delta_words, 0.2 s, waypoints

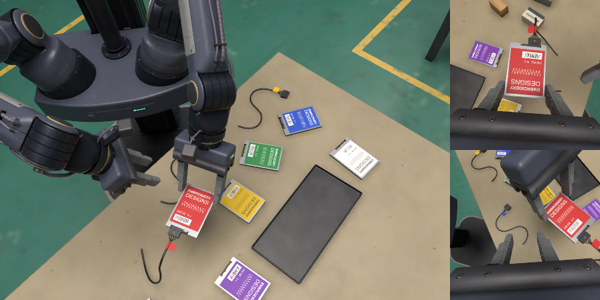R -213 693 364, 46 86 21, 42 0 -91, 41. L -114 731 333, -20 86 -46, -92 0 40, 69. Camera 878, -7 86 50, 100 8 0

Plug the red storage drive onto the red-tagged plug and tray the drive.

R right 30 away 41 cw 10 L right 31 near 10 ccw 9 close 10
